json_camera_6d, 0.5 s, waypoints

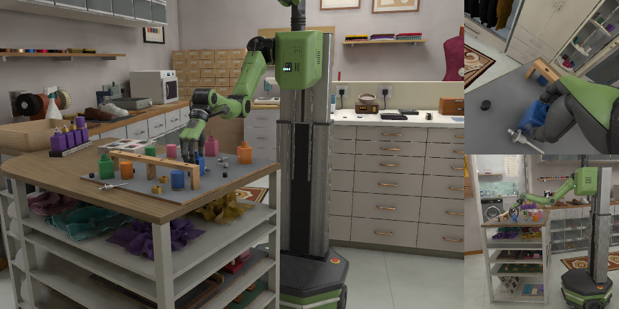R -120 23 1283, 1 97 23, -40 22 -89, 39, tips 15 19 124, 24 72 125, 6 74 125, -10 41 59. Base. Camera 1260, -2 -97 -24
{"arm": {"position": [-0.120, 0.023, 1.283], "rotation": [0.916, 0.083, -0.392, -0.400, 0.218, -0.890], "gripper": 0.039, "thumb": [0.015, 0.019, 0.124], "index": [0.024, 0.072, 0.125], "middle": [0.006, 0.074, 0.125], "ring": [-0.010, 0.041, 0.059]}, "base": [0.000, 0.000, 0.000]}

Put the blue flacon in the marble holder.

{"arm": {"position": [-0.120, -0.018, 1.273], "rotation": [0.916, 0.083, -0.392, -0.400, 0.218, -0.890], "gripper": 0.024, "thumb": [0.016, 0.038, 0.120], "index": [0.023, 0.062, 0.123], "middle": [0.006, 0.063, 0.122], "ring": [-0.010, 0.042, 0.057]}, "base": [0.000, 0.000, 0.000]}
